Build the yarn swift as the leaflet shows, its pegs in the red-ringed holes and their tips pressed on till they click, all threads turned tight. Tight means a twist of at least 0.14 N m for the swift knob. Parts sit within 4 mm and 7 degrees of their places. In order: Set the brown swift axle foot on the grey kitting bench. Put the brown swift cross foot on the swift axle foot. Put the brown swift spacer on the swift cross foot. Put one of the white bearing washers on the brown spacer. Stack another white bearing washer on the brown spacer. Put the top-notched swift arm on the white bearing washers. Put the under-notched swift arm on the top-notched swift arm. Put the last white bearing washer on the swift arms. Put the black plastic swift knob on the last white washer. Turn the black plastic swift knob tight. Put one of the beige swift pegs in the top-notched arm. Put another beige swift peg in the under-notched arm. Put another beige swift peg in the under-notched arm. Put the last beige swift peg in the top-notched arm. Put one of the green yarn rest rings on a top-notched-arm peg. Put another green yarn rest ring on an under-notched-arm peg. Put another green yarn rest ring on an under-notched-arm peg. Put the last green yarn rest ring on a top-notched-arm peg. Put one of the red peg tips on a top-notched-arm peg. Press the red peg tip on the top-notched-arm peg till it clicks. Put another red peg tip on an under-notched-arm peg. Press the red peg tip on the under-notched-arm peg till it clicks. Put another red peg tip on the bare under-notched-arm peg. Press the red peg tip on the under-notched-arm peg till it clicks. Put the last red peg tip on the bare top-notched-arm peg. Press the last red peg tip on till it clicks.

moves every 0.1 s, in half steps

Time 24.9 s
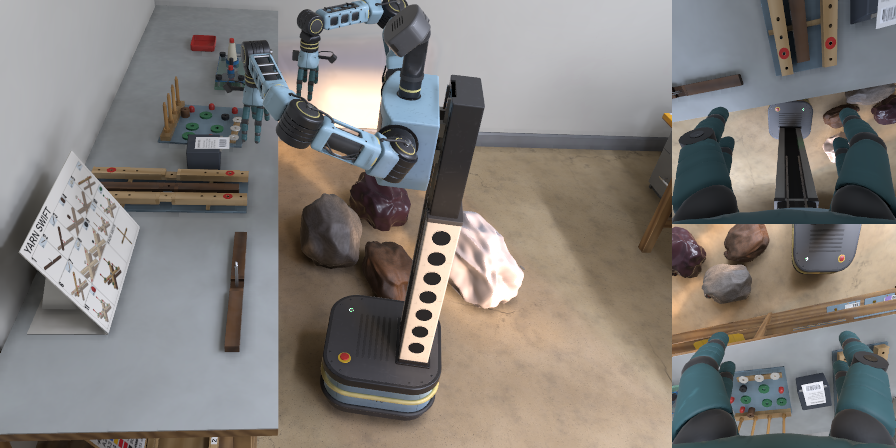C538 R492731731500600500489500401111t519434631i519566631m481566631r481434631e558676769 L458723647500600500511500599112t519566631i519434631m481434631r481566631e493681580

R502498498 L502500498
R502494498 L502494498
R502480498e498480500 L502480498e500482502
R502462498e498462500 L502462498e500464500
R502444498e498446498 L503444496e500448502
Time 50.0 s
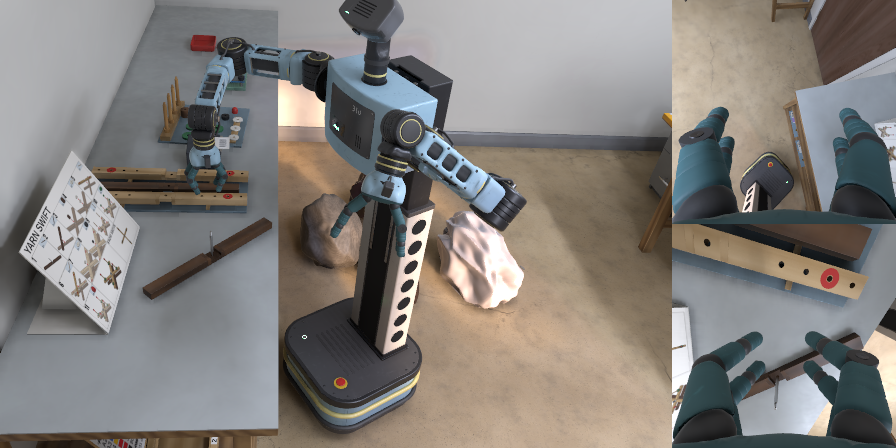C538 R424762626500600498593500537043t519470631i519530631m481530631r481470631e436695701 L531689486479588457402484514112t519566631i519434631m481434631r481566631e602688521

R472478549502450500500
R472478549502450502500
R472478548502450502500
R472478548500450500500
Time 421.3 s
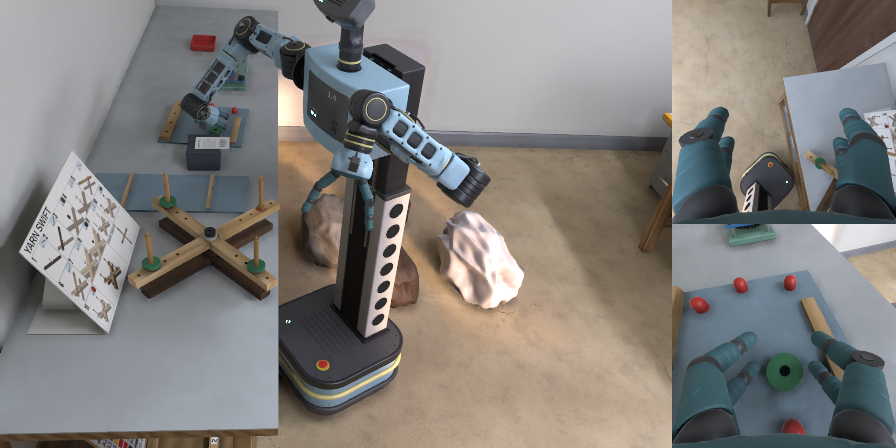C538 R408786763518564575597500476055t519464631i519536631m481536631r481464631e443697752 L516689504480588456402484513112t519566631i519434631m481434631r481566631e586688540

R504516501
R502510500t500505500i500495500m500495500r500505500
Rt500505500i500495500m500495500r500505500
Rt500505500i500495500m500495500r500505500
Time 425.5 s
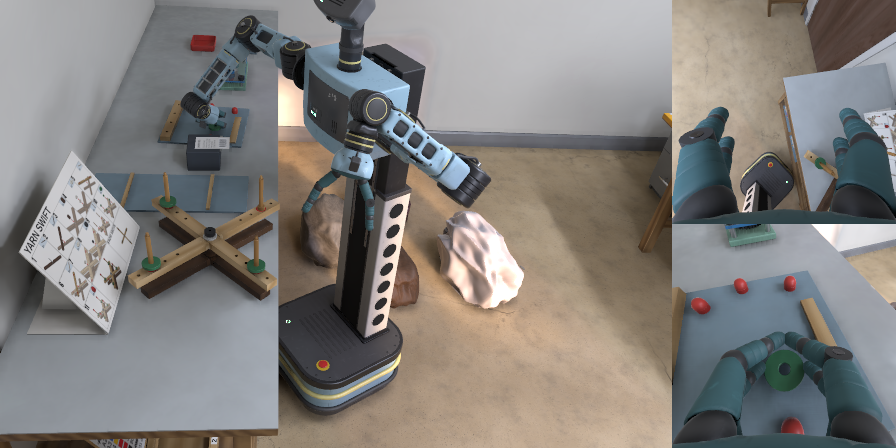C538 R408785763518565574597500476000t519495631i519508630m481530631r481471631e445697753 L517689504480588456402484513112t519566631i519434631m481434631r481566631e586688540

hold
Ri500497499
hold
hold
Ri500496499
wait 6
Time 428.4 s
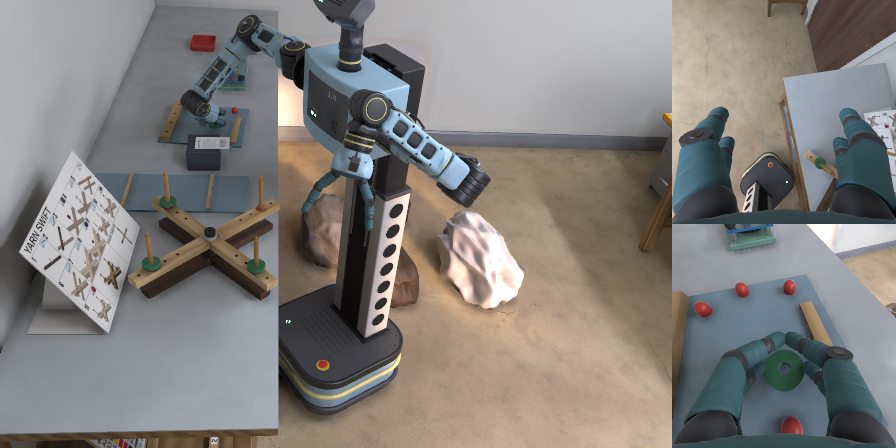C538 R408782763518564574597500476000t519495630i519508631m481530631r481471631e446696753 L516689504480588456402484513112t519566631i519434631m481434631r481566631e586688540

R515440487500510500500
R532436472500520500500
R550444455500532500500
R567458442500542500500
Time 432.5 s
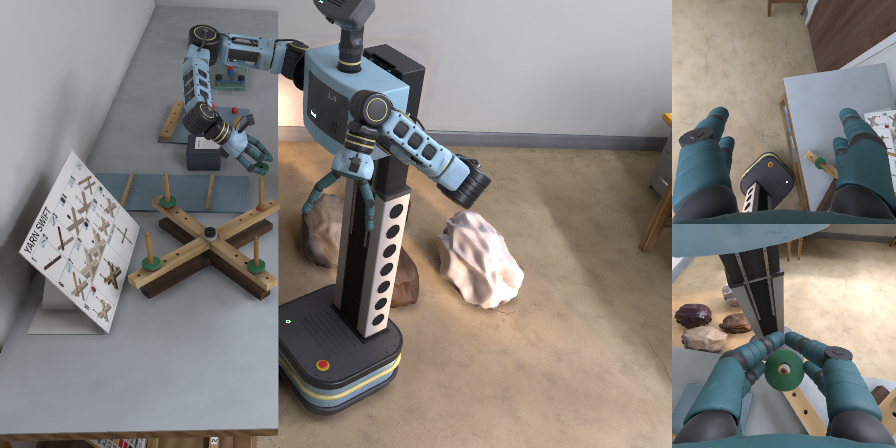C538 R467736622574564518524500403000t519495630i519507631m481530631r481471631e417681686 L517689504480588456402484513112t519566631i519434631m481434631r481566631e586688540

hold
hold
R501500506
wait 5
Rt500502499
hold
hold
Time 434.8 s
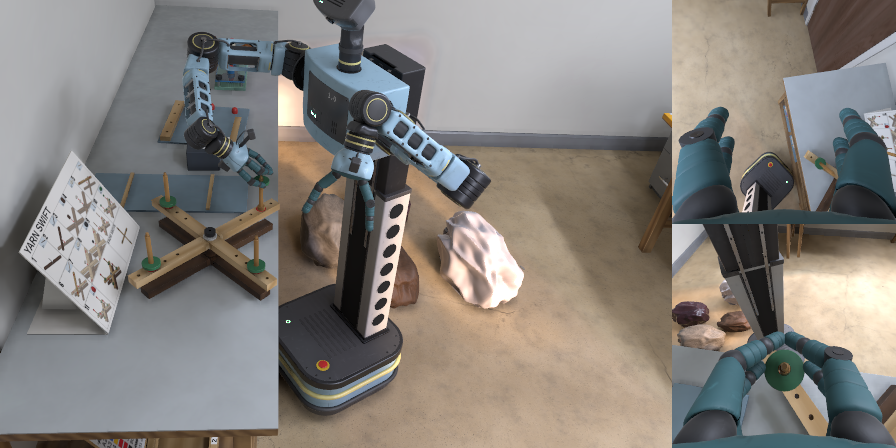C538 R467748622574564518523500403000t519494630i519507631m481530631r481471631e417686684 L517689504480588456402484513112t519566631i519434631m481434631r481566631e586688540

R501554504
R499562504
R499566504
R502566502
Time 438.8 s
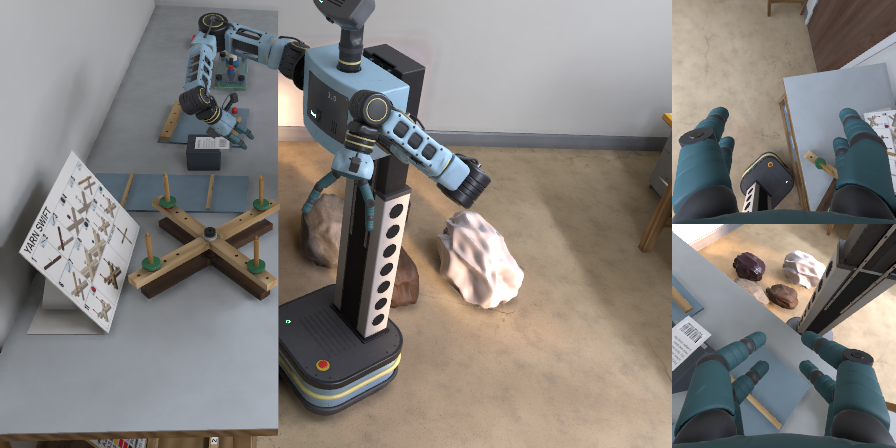C538 R445745666551575542571491430035t519474631i519526631m481526631r481475631e420684719 L517689504479588457402484513112t519566631i519434631m481434631r481566631e586688540

R443540621491456506500m500501500
R443540621490456508500
R445540624490456508500
R445540624490454508500
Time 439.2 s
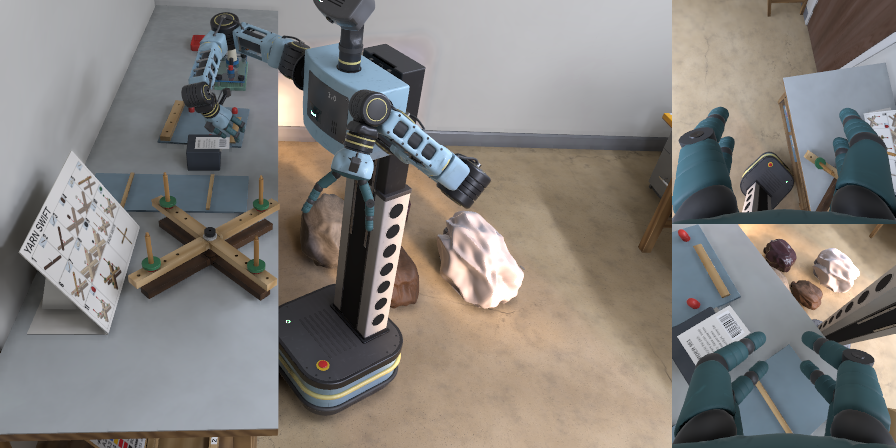C538 R434753689535580548588490453036t519474631i519526631m481526631r481474631e427689735 L516689504479588457402484513112t519566631i519434631m481434631r481566631e586688540

R445540624490454508500
R445540622490454508500
R445540622492454509500
R445538624492454509500
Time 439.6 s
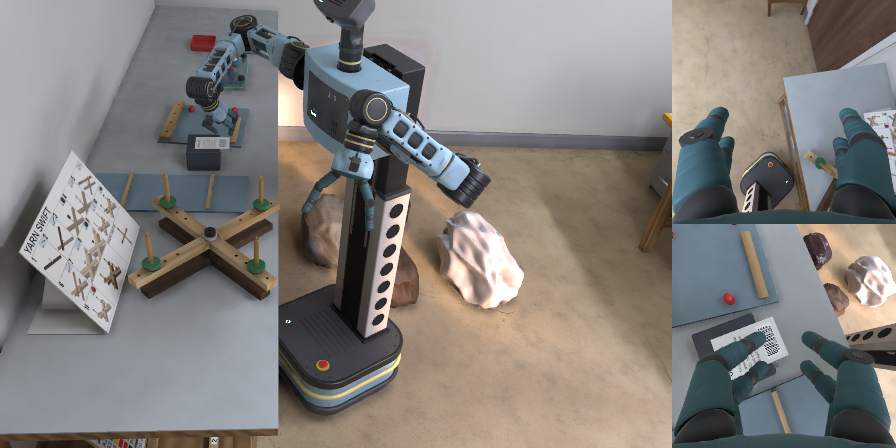C538 R424760708520585549597491477036t519474631i519526631m481527631r481474631e442695750 L516689504480588456402484513112t519566631i519434631m481434631r481566631e586688540

R445538626492456509500e604516563
R445538626492456509500e605508556
R445538626492456509500e601504545
R445538626492454509500
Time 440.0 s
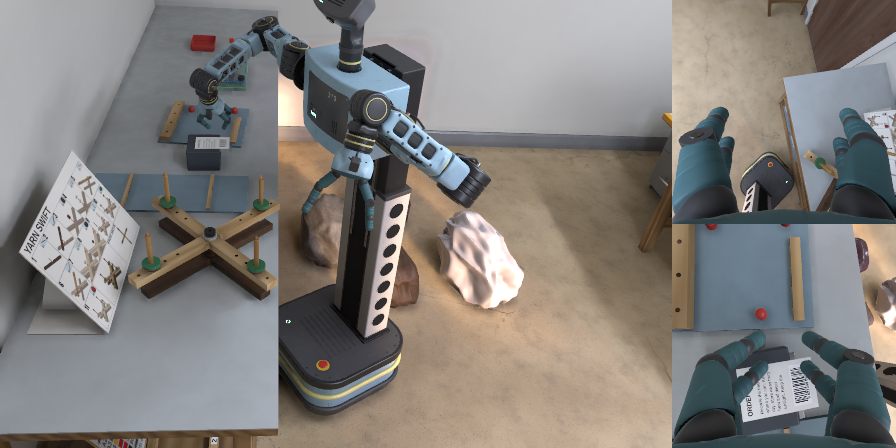C538 R415766728505589546600494501036t519474631i519526631m481527631r481474631e459698760 L516689504480588456402484513112t519566631i519434631m481434631r481566631e586688540

R447542622492456509500
R451548613492460509500
R465554585495470507500
R479554555497480505500e518502504
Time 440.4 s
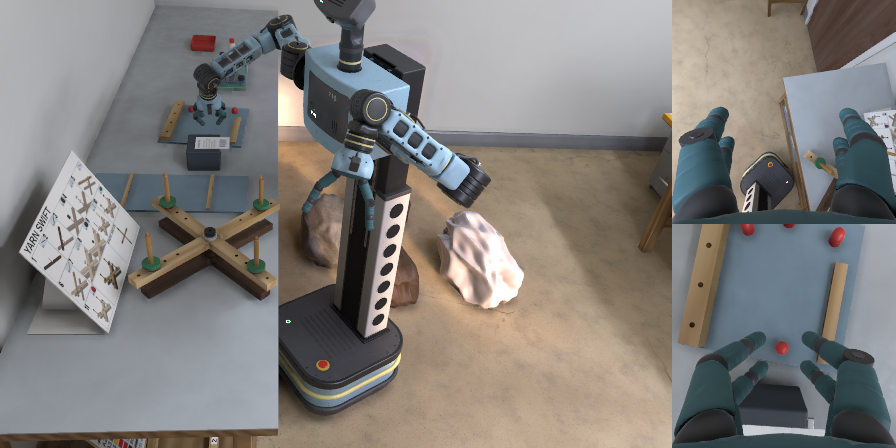C538 R407773744493591542598498521036t519474631i519526631m481527631r481474631e469697763 L516689504480588456402484513112t519566631i519434631m481434631r481566631e586688540

R491540527
R498522512
hold
hold
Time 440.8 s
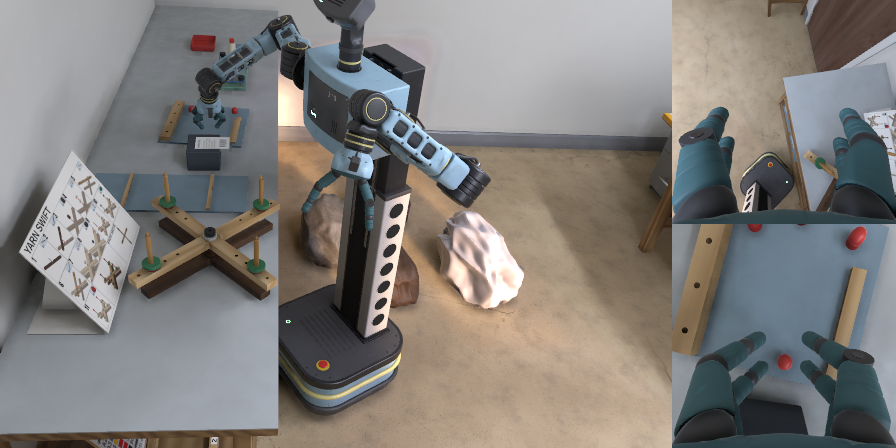C538 R405779749489591540596500527036t519474631i519526631m481527631r481474631e470698763 L516689504480588456402484513112t519566631i519434631m481434631r481566631e586688540

hold
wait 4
R502498498
hold
hold
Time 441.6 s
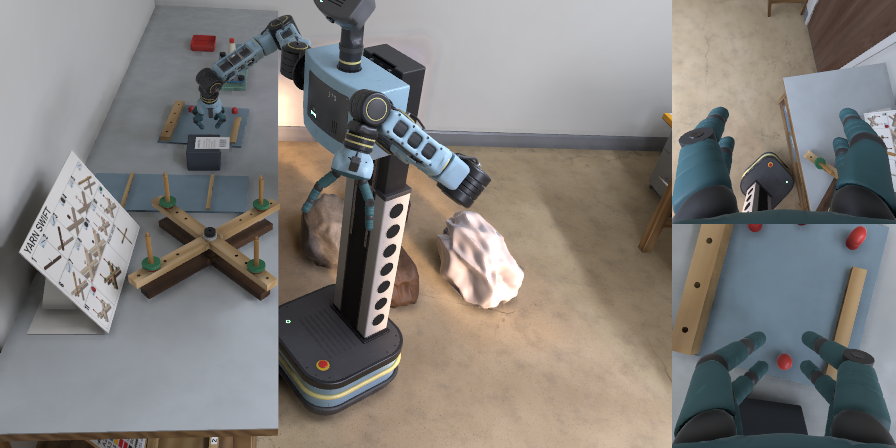C538 R405779749488591540596500528036t519474631i519526631m481527631r481474631e470698763 L516689504480588456402484513112t519566631i519434631m481434631r481566631e586688540

hold
R502518500
R502536500
R502546500
R502546500
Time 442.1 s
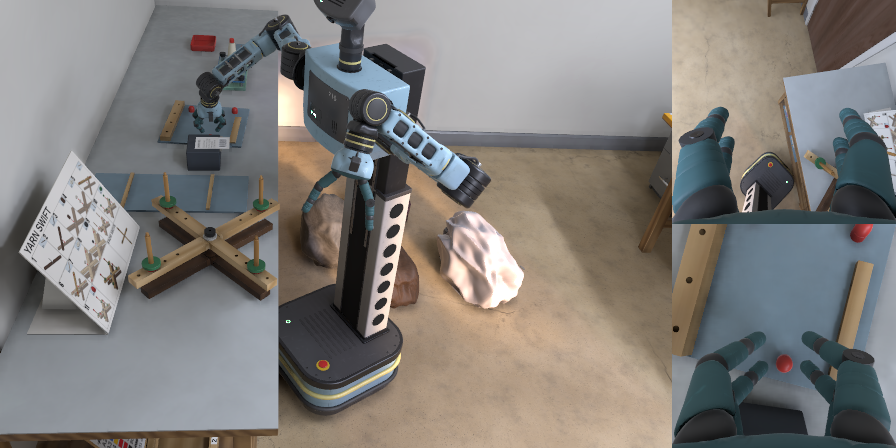C538 R405784749488591541596500528036t519474631i519526631m481527631r481474631e468698763 L516689504480588456402484513112t519566631i519434631m481434631r481566631e586688540

R502536500e473494493
R502526500t500506500i500494500m500494500r500505500e475490493
R502516500
R502510498
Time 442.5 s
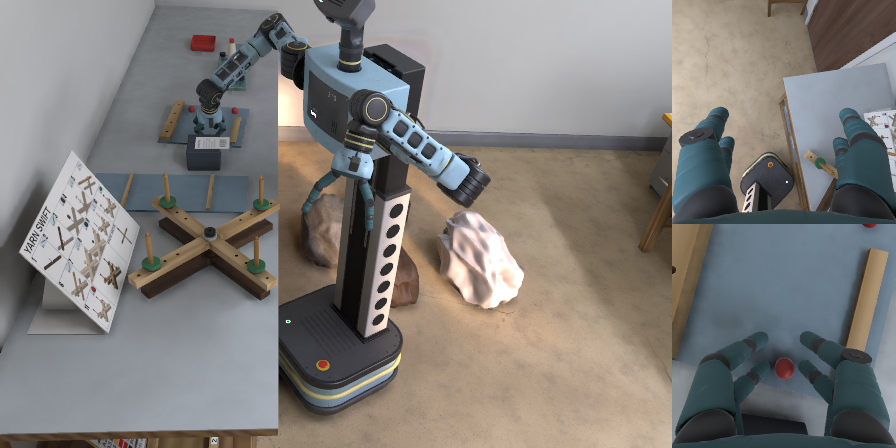C538 R405789749488591541596500528029t519478631i519523631m481523631r481477631e464696762 L516689504480588456402484513112t519566631i519434631m481434631r481566631e586688540

Rt500506500i500494500m500494500r500504500
R502502500t500506500i500494500m500494500r500504500
Rt500506500i500494500m500494500r500504500
Rt500506500i500494500m500494500r500504500
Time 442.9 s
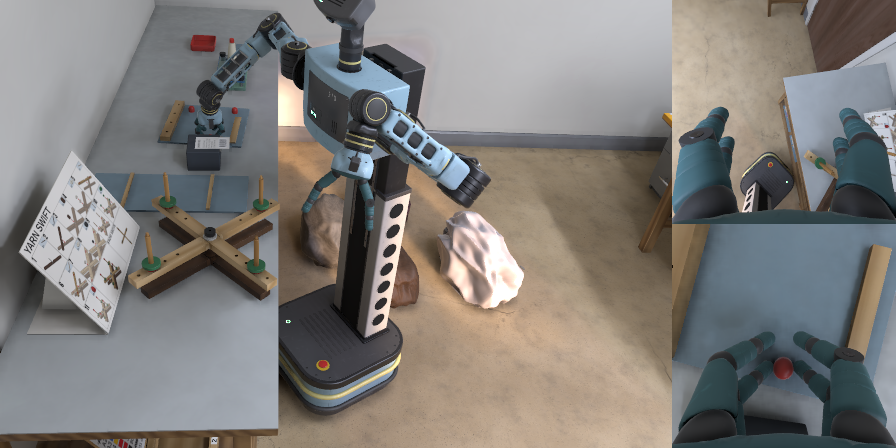C538 R405790749488591540596500527016t519484631i519517631m481518632r481480631e463696762 L516689504480588456402484513112t519566631i519434631m481434631r481566631e586688540

Rt500506500i500494500m500499500r500499500
Rt500506500i500494500m500500499
Rt500506500i500494500
Rt500506500i500494500
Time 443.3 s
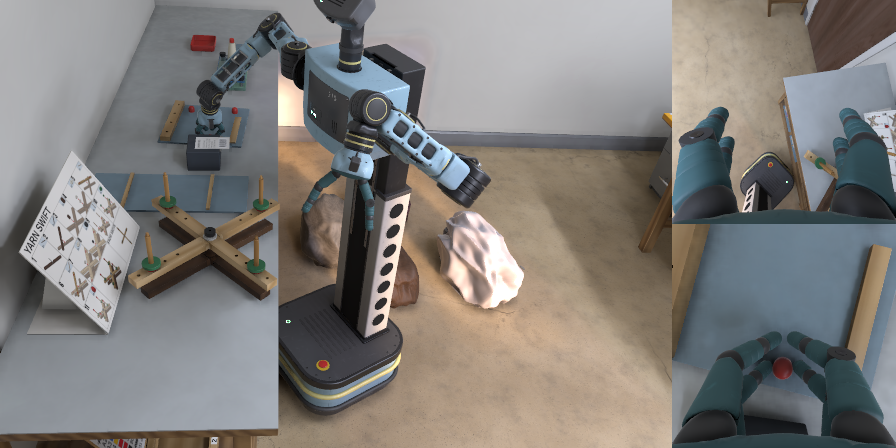C538 R405790749488591540596500528003t519491631i519510631m481518631r481479631e463696762 L516689504480588456402484513112t519566631i519434631m481434631r481566631e586688540

Ri500494500
Rt500502499i500497498m500496499r500504499
Rt500503498i500494497m500492498r500507498
Rt500502498i500496497m500494499r500506499
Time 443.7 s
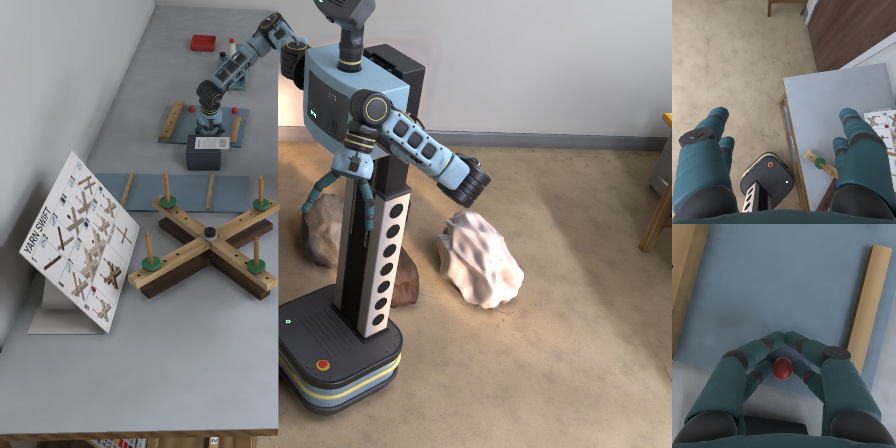C538 R405790749488591540596500527000t519494631i519507631m481516631r481480631e463696762 L516689504480588456402484513112t519566631i519434631m481434631r481566631e586688540

Rt500504499i500495498m500494499r500506499
hold
Rm500494498
Rt500503498
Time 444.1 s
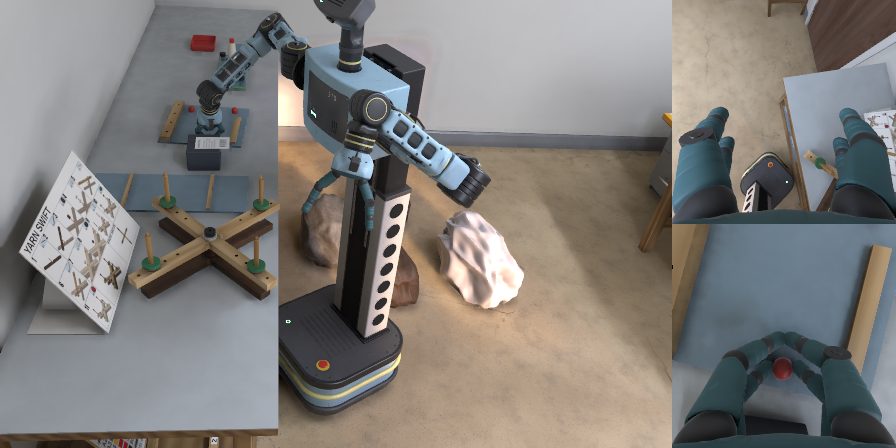C538 R405790749488591540596500528000t519495631i519507631m481516631r481480631e463696762 L516689504480588456402484513112t519566631i519434631m481434631r481566631e586688540

R502494500
R502482500
R502466500t500503499r500506498
R502446498500498500500
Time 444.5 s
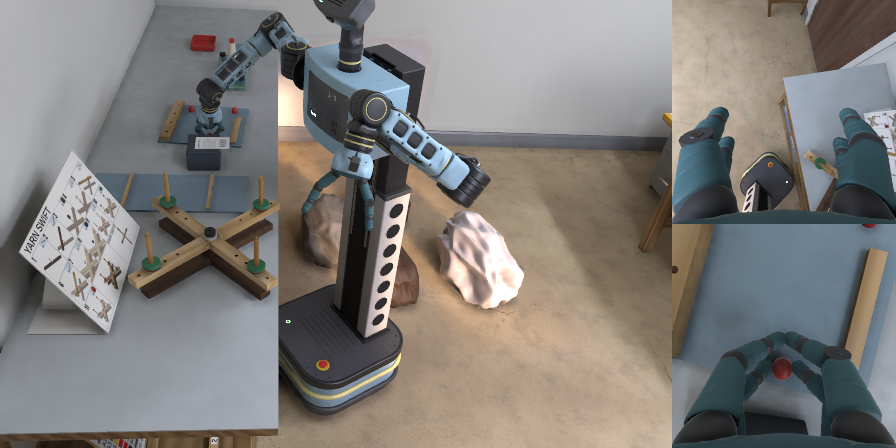C538 R405787748488591540596500528000t519495631i519507631m481516631r481480631e465696762 L516689504480588456402484513112t519566631i519434631m481434631r481566631e586688540

R501426486500496500500t500502499
R502408468500490500500e533496509
R504406440500484500500i500496498e518500504
R504416409502476500500e494504499
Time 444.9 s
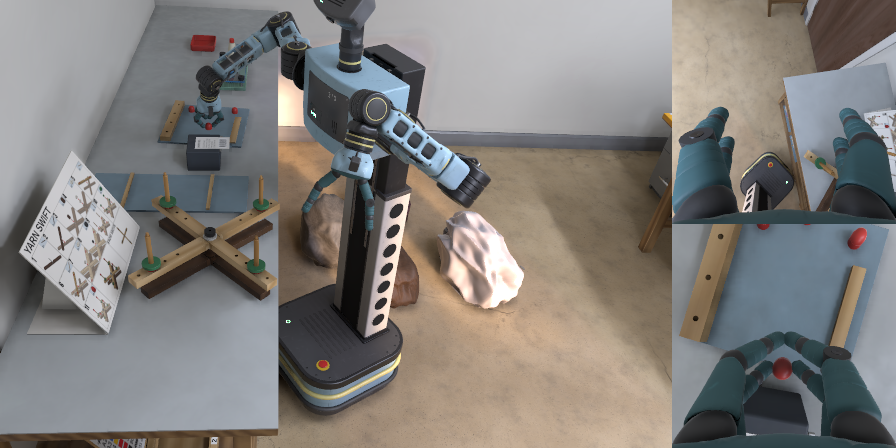C538 R405774744486591539595500532000t519494631i519507631m481516631r481480631e470695764 L516689504480588456402484513112t519566631i519434631m481434631r481566631e586688540

R504432387502470500500
R505446371500464500500
R504456364500462498500
R505460362500462498500
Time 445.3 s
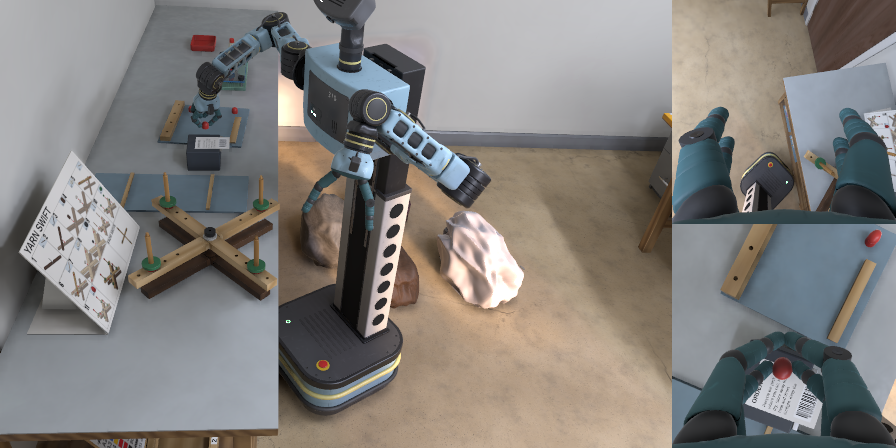C538 R405765727480591537588500547000t519494631i519507631m481516631r481480631e463695762 L516689504480588456402484513112t519566631i519434631m481434631r481566631e586688540

R505462362500462500500
R505462362498464500500
R507462363498462500500
R507460361498462500500
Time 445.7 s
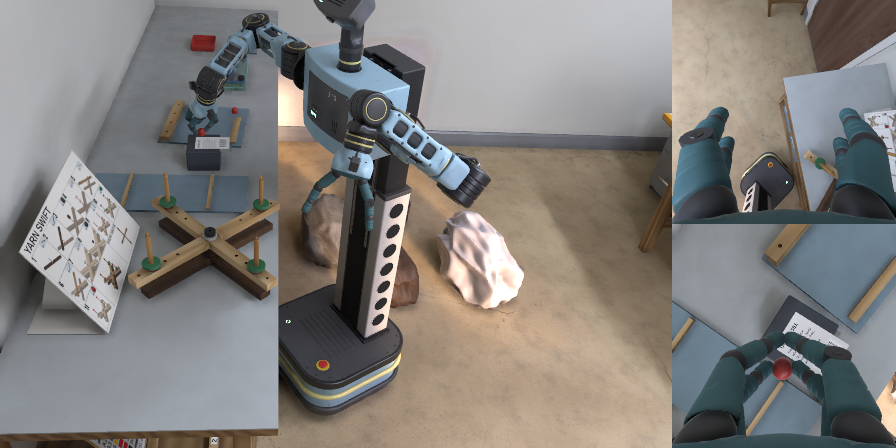C538 R405757701472591532575500566000t519494631i519507631m481516631r481480631e446694754 L516689504480588456402484513112t519566631i519434631m481434631r481566631e586688540

R507460363500462500500
R505460362500464500500t500502499
R505460362498462500500e412478399 Le500500498
R507462363498462500500
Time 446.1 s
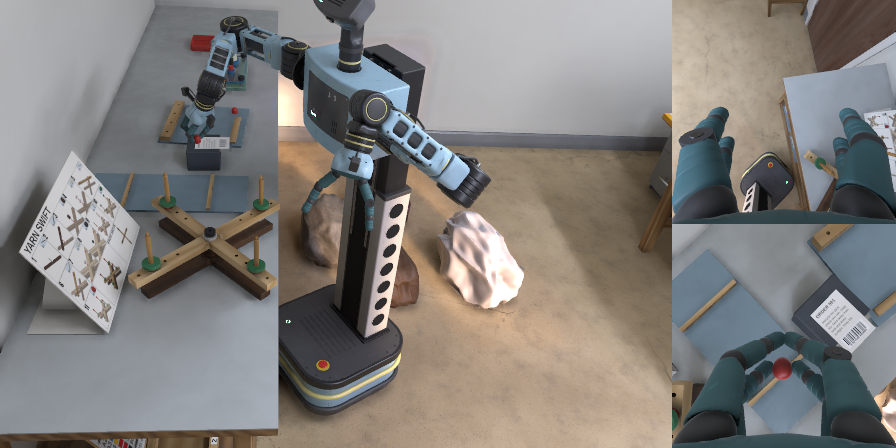C538 R406751677466590526559499581000t519494631i519507631m481516631r481480631e430693739 L516689504480588456402484513112t519566631i519434631m481434631r481566631e586688540

R506460365498462500500
R506460365498462500500
R504460364498462500500
R504460364498462500500i500497498
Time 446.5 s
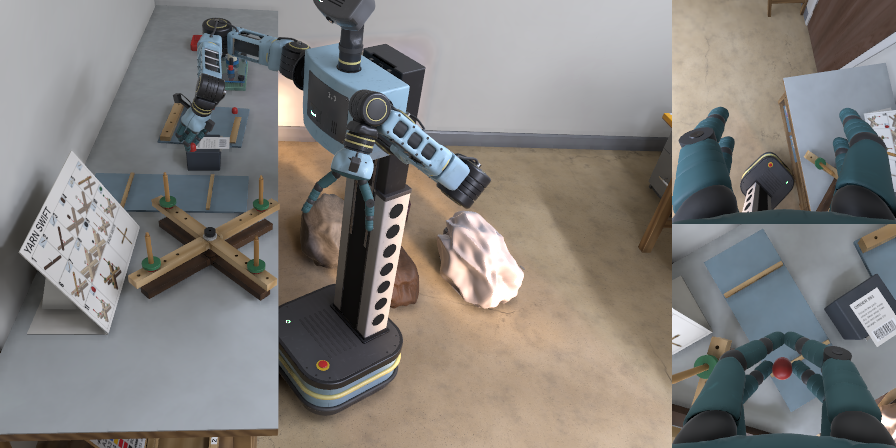C538 R406745654462591518540499592000t519494631i519507631m481516631r481480631e420688720 L516689504480588456402484513112t519566631i519434631m481434631r481566631e586688540

R504460364498462500500
R504460364498462500500e482476384
R504460364498462502500e491472390
R504460364498462502500
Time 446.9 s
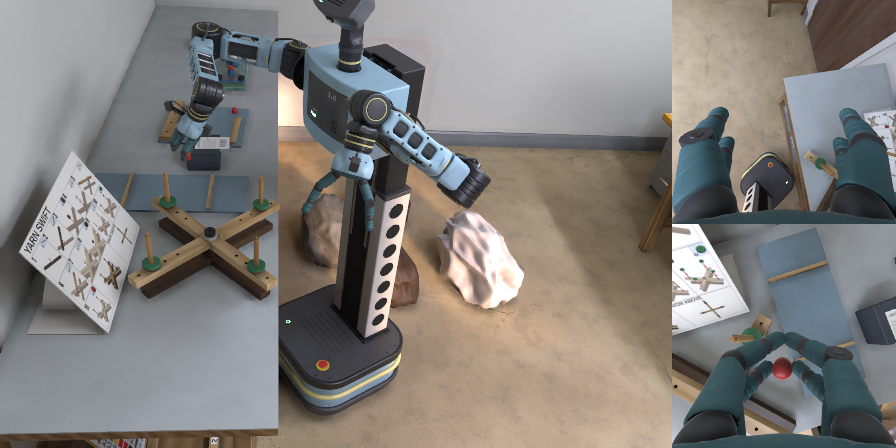C538 R407738631459591509519499598000t519494631i519507630m481516631r481480631e416684701 L516689504480588456402484513112t519566631i519434631m481434631r481566631e586688540

R504464366498462502500
R504466368498464502500
R501484390498470500500
R501512423496478499500
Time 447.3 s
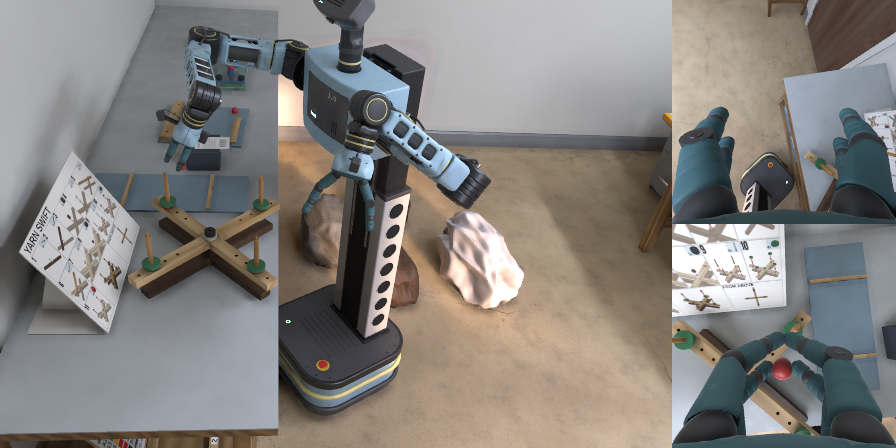C538 R407733609458591501500498600000t519494631i519507630m481516631r481480631e417682684 L517689504480588456402484513112t519566631i519434631m481434631r481566631e586688540

R500528459496486499500
R499524485
hold
R500504502
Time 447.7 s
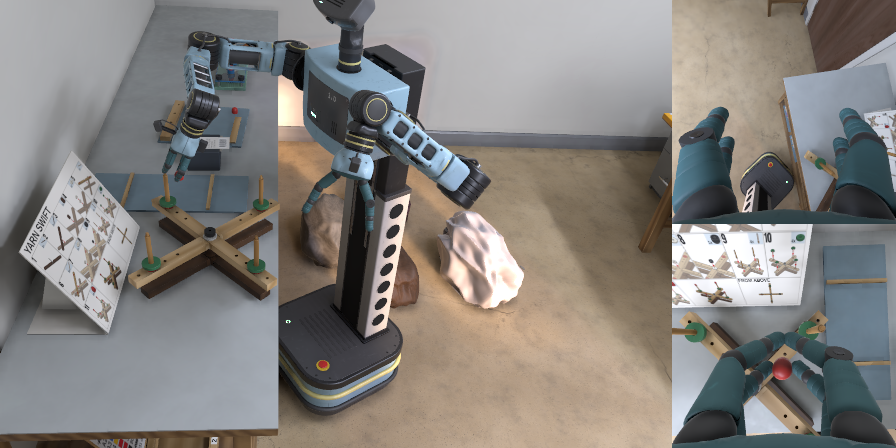C538 R407736603458591498494500600000t519494631i519507630m481516631r481480631e418683680 L516689504480588456402484513112t519566631i519434631m481434631r481566631e586688540

hold
hold
hold
B501501500
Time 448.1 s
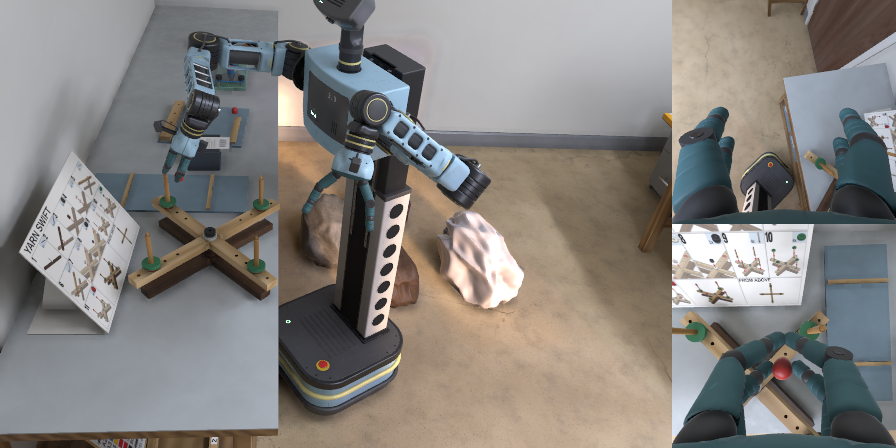C538 R407737603458591497493500600000t519494631i519507630m481516631r481480631e418684680 L517689504480588456402484513112t519566631i519434631m481434631r481566631e586688540

B504508500
B510520500
B518533500
B524543500
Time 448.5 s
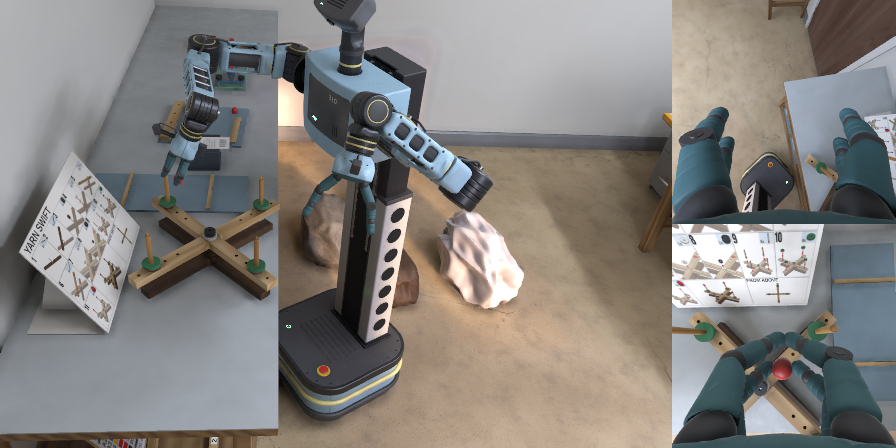C538 R408736596459591496493501600000t519494631i519507630m481516631r481480631e419684671 L517688497480587456402484513112t519566631i519434631m481434631r481566631e587688531

B527549500
B527551500
B526549500
R502496511 B524544499
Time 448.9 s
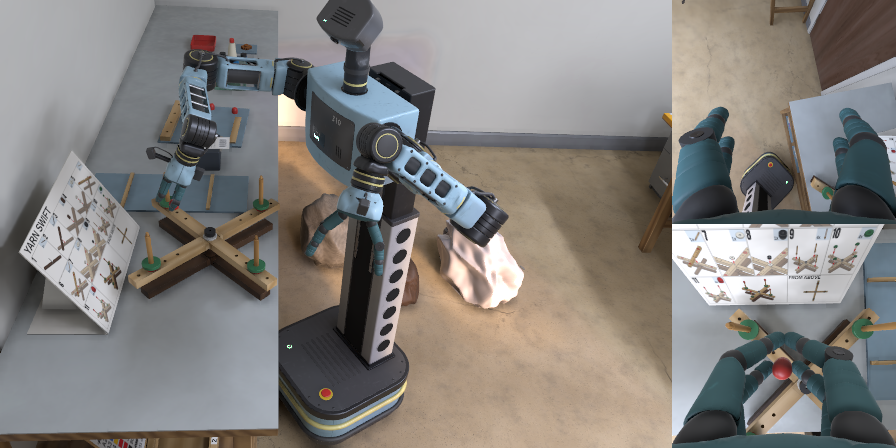C538 R411737569458591498493500600000t519494631i519507630m481516631r481480631e421684647 L520690469480588457402484513112t519566631i519434631m481434631r481566631e590688507

B519535499
B512523500
B505510501
hold
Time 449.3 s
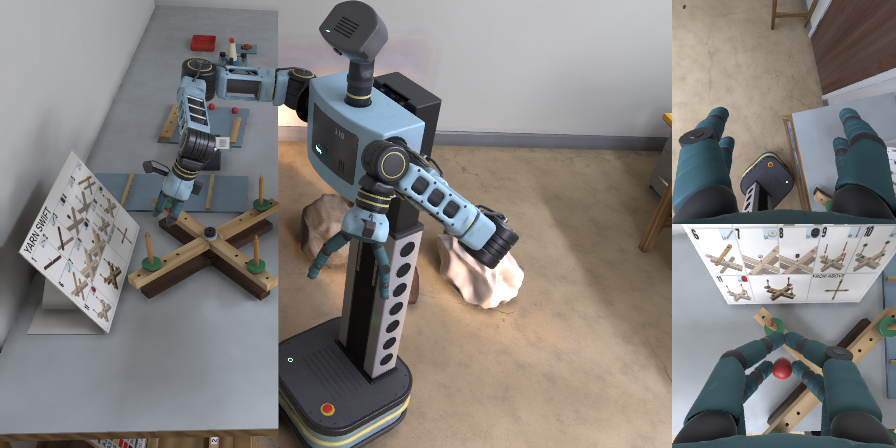C538 R412737556458591498493500600000t519494631i519507630m481516631r481480631e423684635 L522690457480588457402484513112t519566631i519434631m481434631r481566631e591688494

hold
hold
hold
hold
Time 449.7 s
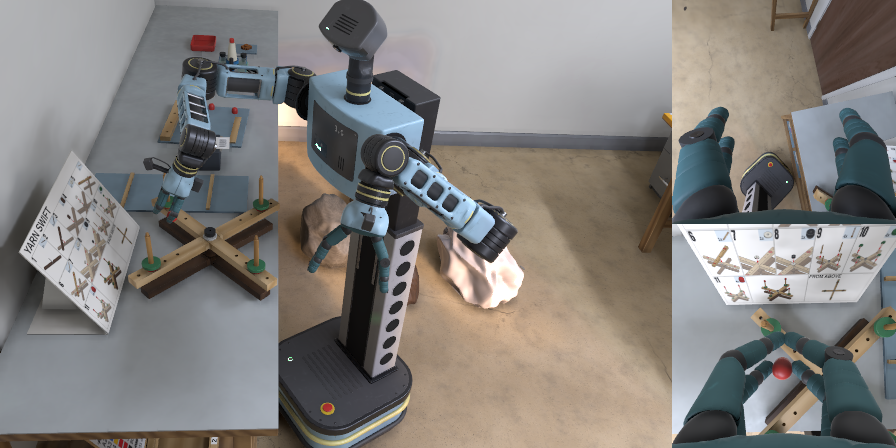C538 R412737558458591497494500600000t519494631i519507630m481516631r481480631e423684635 L522689459480588456402484513112t519566631i519434631m481434631r481566631e591688495

hold
hold
hold
hold
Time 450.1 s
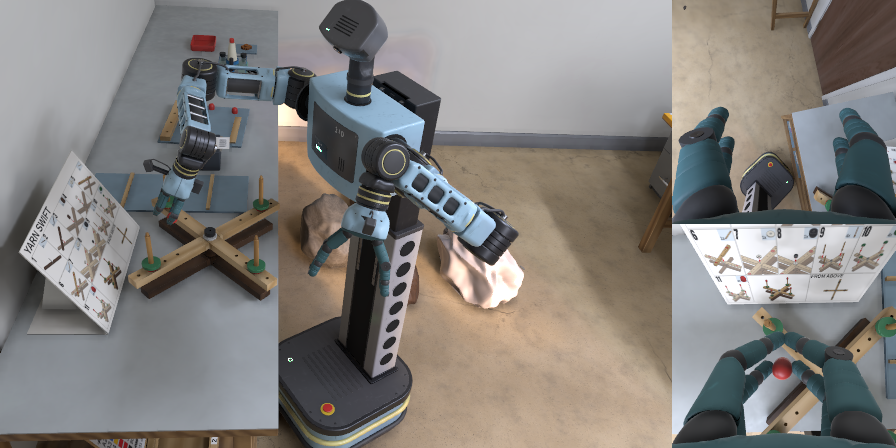C538 R412737557458591497493500600000t519494631i519507630m481516631r481480631e423684635 L522689458480588456402484513112t519566631i519434631m481434631r481566631e591688495

hold
hold
hold
hold
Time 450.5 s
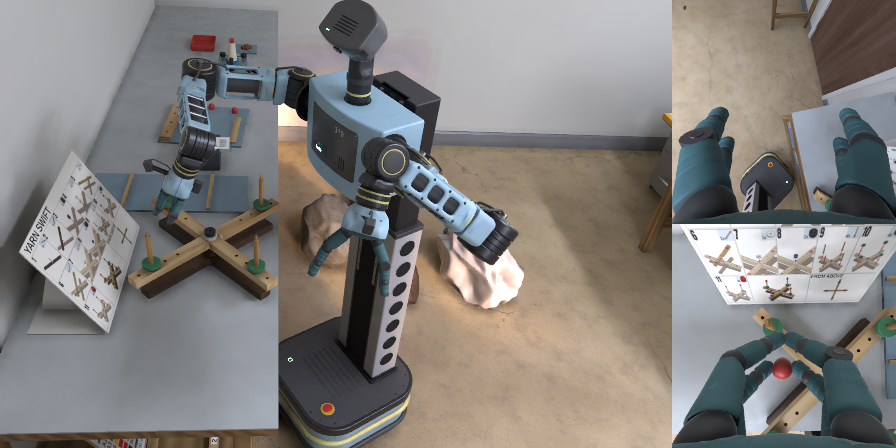C538 R412737557458591497493500600000t519494631i519507630m481516631r481480631e423684635 L522689458480588457402484513112t519566631i519434631m481434631r481566631e591688495

hold
R479502494
R456506483
R438510473500500502500
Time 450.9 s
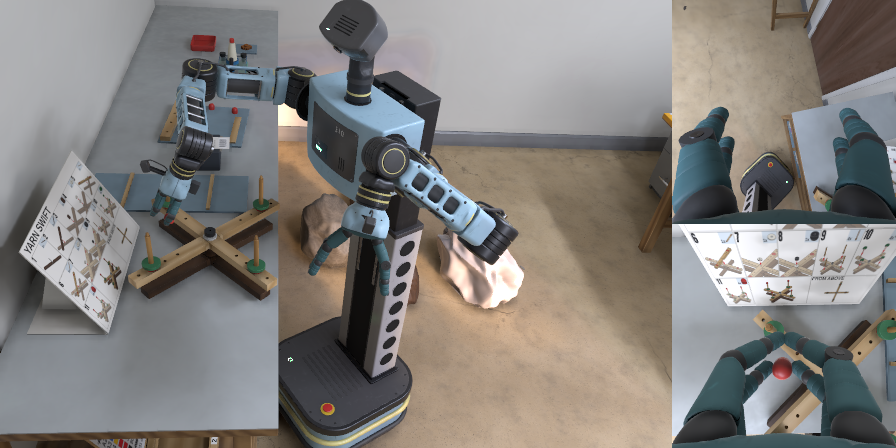C538 R410737556459591497493500600000t519494631i519507630m481516631r481480631e423684634 L522689458479588456402484513112t519566631i519434631m481434631r481566631e591688495

R432512470
R442512474
R456512483498500502500
R473514491
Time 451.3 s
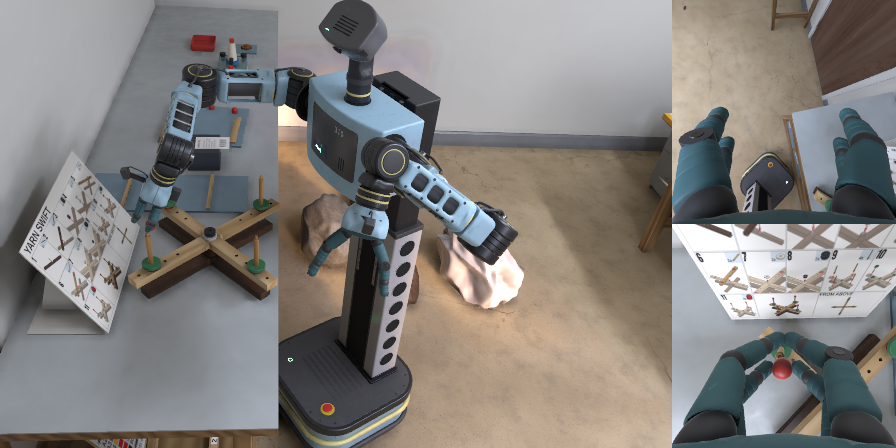C538 R400739551458591498494500600000t519494631i519507630m481516631r481480631e424686630 L522689458480588456402484513112t519566631i519434631m481434631r481566631e591688495

R488516498
R496516501
R500514502
hold
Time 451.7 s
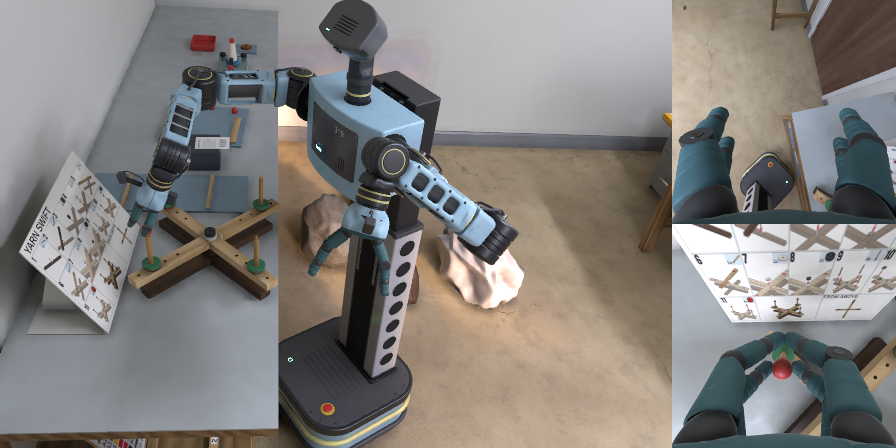C538 R398742551458591497494500600000t519494631i519507630m481516631r481480631e424687629 L522689458480588456402484513112t519566631i519434631m481434631r481566631e591688495

R500504502
hold
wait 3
R501500504
R501500506
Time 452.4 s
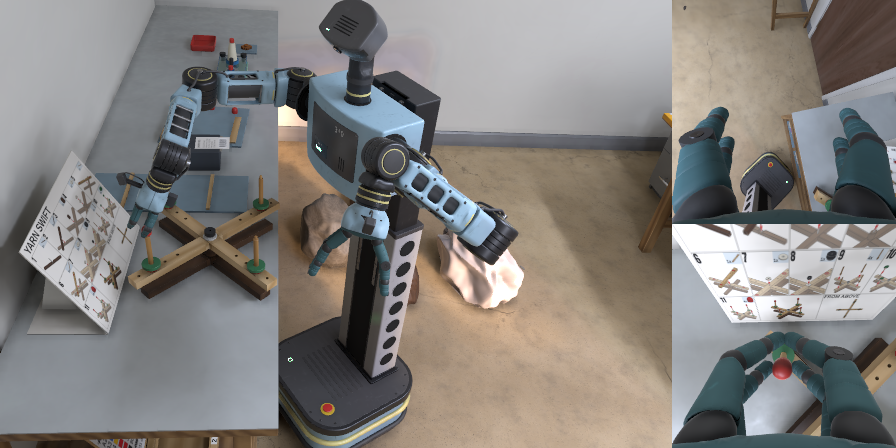C538 R398743551458591497494501600000t519494631i519507630m481516631r481480631e424687629 L522689458480588456402484513112t519566631i519434631m481434631r481566631e591688495

hold
hold
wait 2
Rt500500499i500499500m500496499r500505499
Rt500491501i500507501m500501500r500501500
